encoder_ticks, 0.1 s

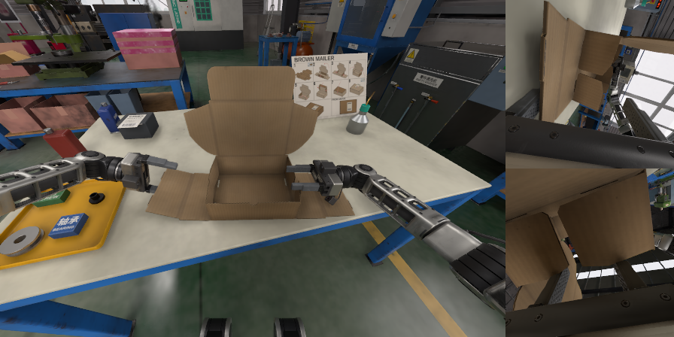R joints 35 39 -42 72 143 -74 87, 469 -118 92, -3 100 2, -100 -3 8, 67. L joints 62 59 -83 69 159 -73 -17, 472 243 78, 2 -95 -32, 1 -32 95, 110. Torso joints 337. Base. Head 0 43. Camera 121 0 450, 73 0 -68, 0 -100 0
2447,2487,1570,2862,3680,1202,3038,67,2757,2725,1106,2836,3852,1218,1859,110,337,0,0,2048,2047,2536

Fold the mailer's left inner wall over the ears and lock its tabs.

2445,2482,1562,2848,3670,1200,3037,69,2696,2699,1183,2847,3865,1224,1865,110,335,0,0,2048,2049,2535
